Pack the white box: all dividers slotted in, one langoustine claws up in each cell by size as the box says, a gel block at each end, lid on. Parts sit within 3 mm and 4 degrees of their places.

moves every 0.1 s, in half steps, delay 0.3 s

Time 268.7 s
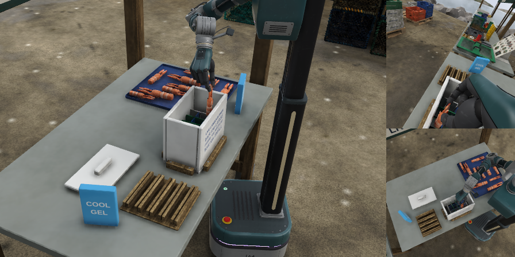C535 R528693588530594486460499408010t515528624i515563625m506543569r491541561l478540555e520669698

R501576498
R501574498
R501566498
R501558498
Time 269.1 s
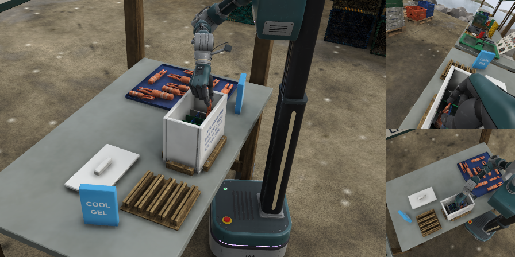C535 R528712588530595486461499408010t515528624i515563625m506543569r491541561l478540555e526674700

R503548499
R501540498
R501528498
R501518498
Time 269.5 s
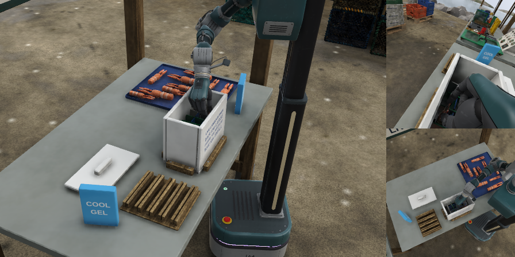C535 R528723588530595486461499408010t515528624i515563625m506543569r491541561l478540555e530677700

R502510497
hold
hold
R503500499
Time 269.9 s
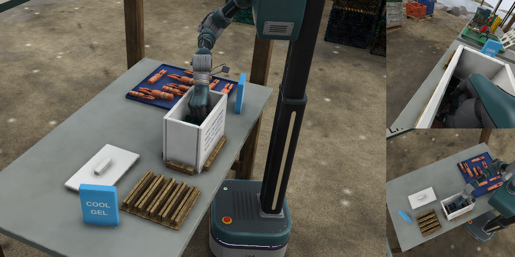C535 R528728588530595486460499408010t515528624i515563625m506543569r491541561l478540555e531678700

hold
hold
hold
Rt500503500i500498500
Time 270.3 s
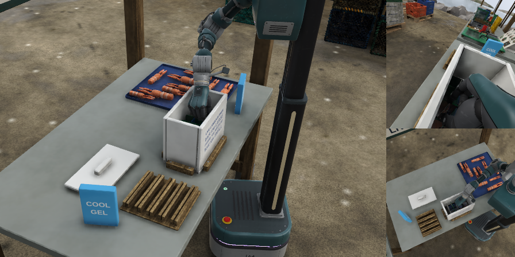C535 R528728588529595486460499408010t515528624i515563625m506543569r491541561l478540555e532679700

Rt501500500i500499500
Rt500499500i500501500
Rt500498500i500502500
Rt500498500i500503500
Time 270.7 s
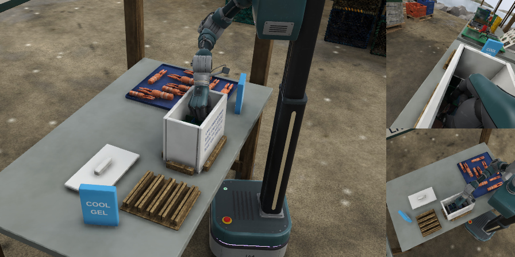C535 R528728588529595486460499408011t515528625i515564626m506543569r491541561l478540555e532679700

hold
hold
hold
R501494498
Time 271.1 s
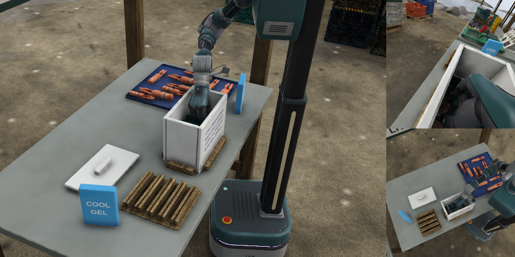C535 R528728588529595486460499408014t515526625i515566626m506543569r491541561l478540555e532679700

R501482498
R501460498t500501500i500501500m500500502r500500502l500500501e485488503
R504436497l500499502e477482503
R503416499m500500502l501499503e471476502
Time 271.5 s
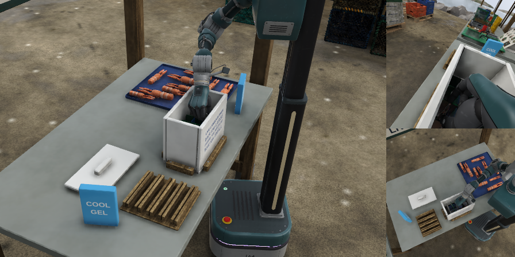C535 R528728588529595486460499408015t515525625i515566626m506543569r491541561l478540555e531678700

R502404501m500500502r500500502
R487410516502500501500m500500502l500500502
R466432545503500504500m500500502r499500502
R443460573503500506500m500501502l500500501
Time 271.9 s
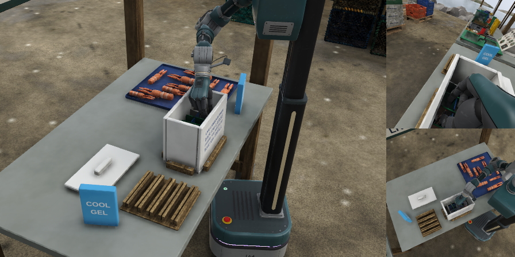C535 R528714588529595486460499408015t515526625i515568626m506543571r491540563l479539558e526674700

R431482590504498509500r500500501
R427494594504498509500r500500501
R424500595505498507500
R424506595505500507500
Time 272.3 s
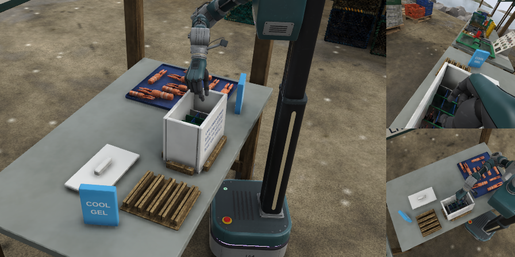C535 R519702599526596487460499408015t515526625i515568626m506543574r490540565l479539560e523665712

R425514593504500509500
R427524594506500510500
R428532592506498510500
R430540589504498509500
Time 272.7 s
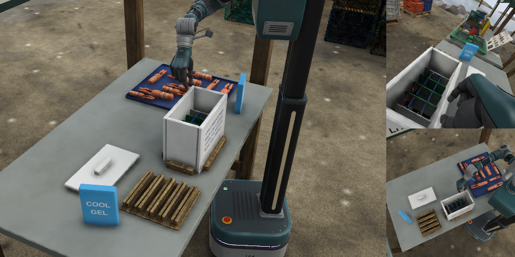C535 R502703621520598491461499408015t515526625i515568626m506544574r490540566l479539560e528655726

R432550586504500509500e519484527
R435560583504500509500
R436566581505500512500
R437570580505498512500
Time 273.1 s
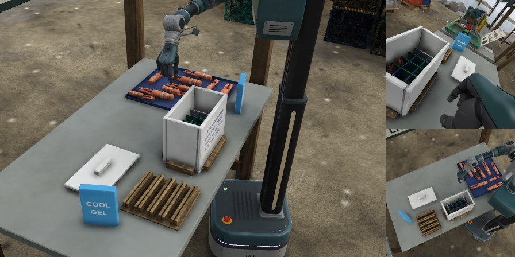C535 R488710638515599493462499408015t515526625i515568626m506544574r490540566l479539560e532651733

R439574576504498509500
R439574576504498509500
R439574576504500509500
R442572571505500512500
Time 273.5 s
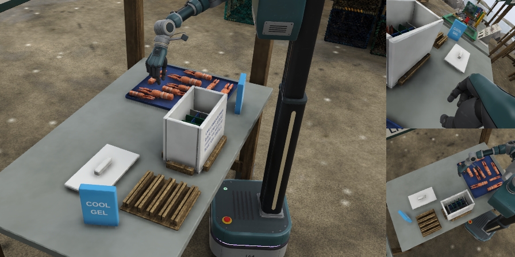C535 R475724655508600496462500407015t515526625i515568626m506544574r490540566l479539560e534653734

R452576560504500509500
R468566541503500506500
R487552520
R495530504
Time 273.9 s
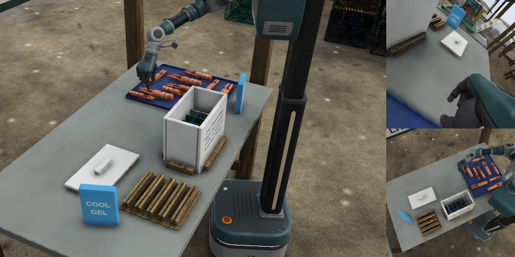C535 R463739670502600499462500407015t515526625i515568626m506544574r490540566l479539560e534659729

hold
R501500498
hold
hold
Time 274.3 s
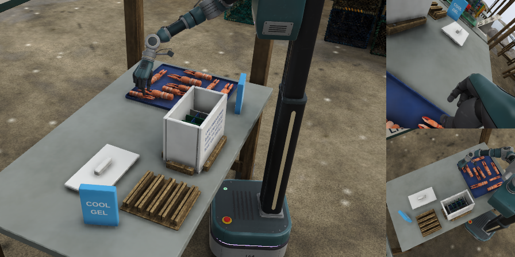C535 R459749675501600500463500407015t515526625i515568626m506544574r490540566l479539560e533663725

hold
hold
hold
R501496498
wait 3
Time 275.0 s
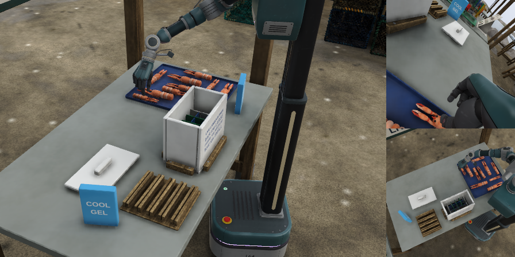C535 R459749674500600500462500407015t515526625i515568626m506544574r490540566l479539560e533663725

R511500488
R522502478500498500500e504496505
R529502473
R525500475502498501500
R519500483
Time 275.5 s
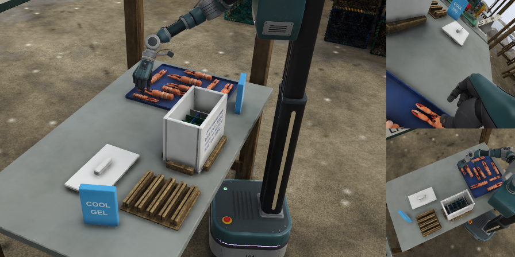C535 R460748673500600500463500407015t515526625i515568626m506544574r490540566l479539560e533662725

R509500491500498500500
hold
hold
R501498498
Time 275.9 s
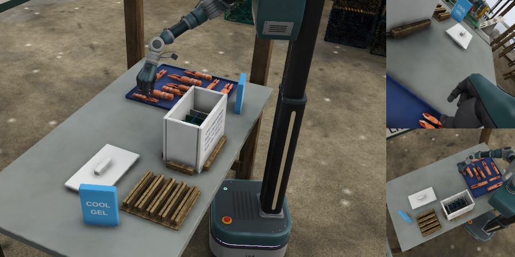C535 R465749669500600500464500407015t515526625i515568626m506544574r490540566l479539560e534662727

R503498502503500499500
R504498509510500499500
R509500521522500494500
R514502536535500487500
